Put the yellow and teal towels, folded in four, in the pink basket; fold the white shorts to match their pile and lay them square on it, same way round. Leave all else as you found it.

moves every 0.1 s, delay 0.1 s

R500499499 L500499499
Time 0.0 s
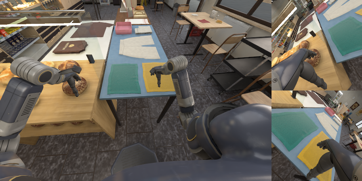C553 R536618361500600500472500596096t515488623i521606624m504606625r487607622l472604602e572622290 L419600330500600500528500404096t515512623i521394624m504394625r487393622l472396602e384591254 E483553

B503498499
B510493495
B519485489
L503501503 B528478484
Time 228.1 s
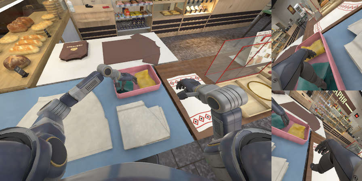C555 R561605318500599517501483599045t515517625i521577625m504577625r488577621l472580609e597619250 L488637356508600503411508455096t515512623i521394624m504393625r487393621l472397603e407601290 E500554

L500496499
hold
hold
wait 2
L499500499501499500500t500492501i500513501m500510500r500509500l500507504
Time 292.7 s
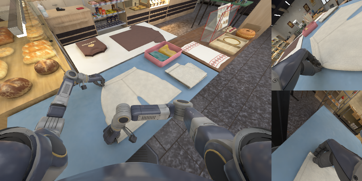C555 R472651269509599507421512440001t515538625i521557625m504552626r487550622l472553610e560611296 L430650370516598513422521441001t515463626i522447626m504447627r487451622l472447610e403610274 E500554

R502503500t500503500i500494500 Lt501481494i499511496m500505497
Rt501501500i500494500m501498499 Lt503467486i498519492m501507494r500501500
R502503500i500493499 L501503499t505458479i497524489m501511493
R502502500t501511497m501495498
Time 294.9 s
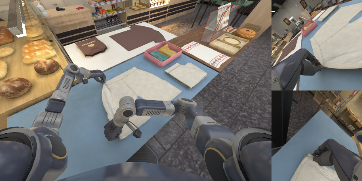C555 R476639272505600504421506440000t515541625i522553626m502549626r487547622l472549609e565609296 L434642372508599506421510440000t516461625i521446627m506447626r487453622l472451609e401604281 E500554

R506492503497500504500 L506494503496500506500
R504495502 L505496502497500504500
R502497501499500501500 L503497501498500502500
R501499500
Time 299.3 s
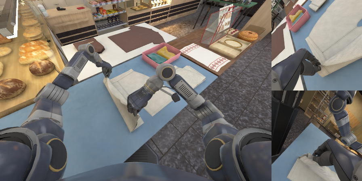C555 R500609291483598488420479444000t515541625i522553626m502549626r487547622l472549609e585606287 L443633378479597486420475445000t516461625i521446627m506447626r487453622l472451609e408586300 E500554

B534448513
R500500499 B535447514
B535448514
B533450513
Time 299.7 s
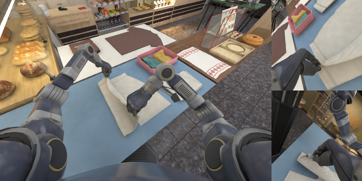C555 R500609291483598488420479444000t515541625i522553626m502547626r487547622l472549609e586606289 L442632378479597486420474445000t516461625i521446627m506447626r487453622l472451609e409586300 E500554

B530453512
B527459511
B522467509
B516475506
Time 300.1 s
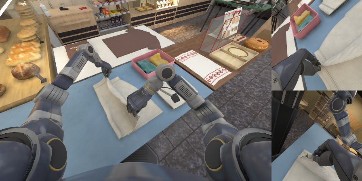C555 R500609291482598488420479444000t515541625i522553626m502547626r487547622l472549609e584606287 L442632377479597486420474445000t516461625i521446627m506447626r487453622l472451609e406586299 E500554

B510484504
B505493502
hold
hold
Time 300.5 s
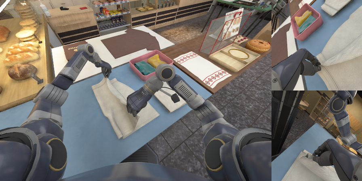C555 R499609290483598488420479444000t515541625i522553626m502547626r487547622l472549609e586606289 L442632377479597486420474445000t516461625i521446627m506447626r487453622l472451609e408586299 E500554

hold
hold
hold
hold
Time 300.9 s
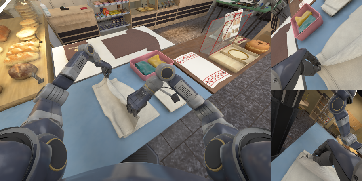C555 R500609291483598488420479444000t515541625i522553626m502547626r487547622l472549609e587606289 L442632378479597486420475445000t516461625i521446627m506447626r487453622l472451609e409586300 E500554

hold
hold
R504501500500500501500 L501499499
R508502503499501502500 L503500499499501501500
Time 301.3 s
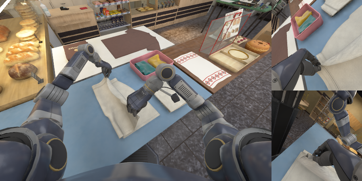C555 R500609291483598488420479444000t515541625i522553626m502547626r487547622l472549609e587606289 L442632378479597486420475445000t516461625i521446627m506447626r487453622l472451609e409586300 E500554

R513503505498502502500 L504500500498502503500
R517504506498502503500 L505500500498502503500
R518505506498502503500 L506500500499502503500
R517505506498502503500 L505500499499501503500
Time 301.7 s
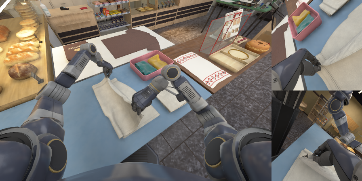C555 R506611293478597486419474447000t515541625i522553626m502547626r487547622l472549609e589609284 L444633378475596484420470448000t516461625i521446627m506447626r487453622l472451609e411585302 E500554

R517505507498502503500 L504500499498501503500
R517505507498502503500 L504500500498502503500
R515504506499501503500 L504500500498502503500
R513503505499501502500 L504500500499501503500
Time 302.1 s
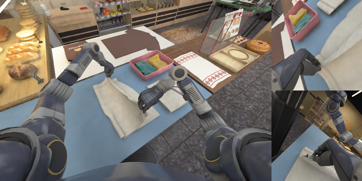C555 R514614297472595483419468450000t515541625i522553626m502547626r487547622l472549609e592613275 L446633378470594481420465451000t516461625i521446627m506447626r487453622l472451609e415583305 E500554

R510502503499501501500 L503500500499501502500
R507502501499501501500 L502500499
R503501500
Re503497501
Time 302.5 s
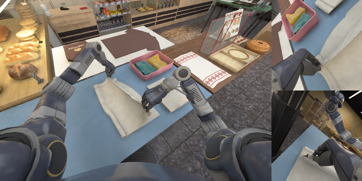C555 R517615298470594483419466452000t515541625i522553626m502547626r487547622l472549609e593614273 L447633378468593481420463453000t516461625i521446627m506447626r487453622l472451609e416582306 E500554

R500499499
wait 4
L499499499
hold
hold
hold
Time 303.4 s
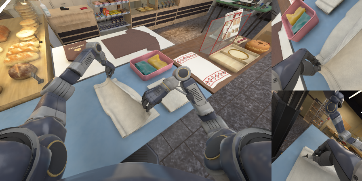C555 R517615298471594483419466452000t515541625i522553626m502547626r487547622l472549609e594614273 L446633379468593481420463452000t516461625i521446627m506447626r487453622l472451609e416582306 E500554

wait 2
R504504501500500501500 L501501499500500501500
R507510503499500502500 L502504500499500502500
R511516504498500503500e505502490 L504507501498501503500
R514520506498500504500e509499490 L505508501498501504500
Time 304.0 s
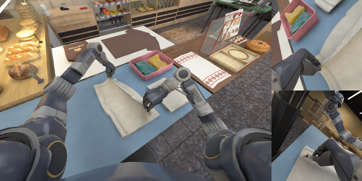C555 R519618300469593481420464452000t515541625i522553626m502547626r487547622l472549609e594615271 L447635379466592480421461453000t516461625i521446627m506447626r487453622l472451609e417582307 E500554

R514522507498500504500e505501490 L504509501499500504500
R512523506498500503500e501503491 L503509501499500503500
R510523505498500503500e503501493 L503509500499500503500
R510524505498500503500e506498496 L503509500499500503500
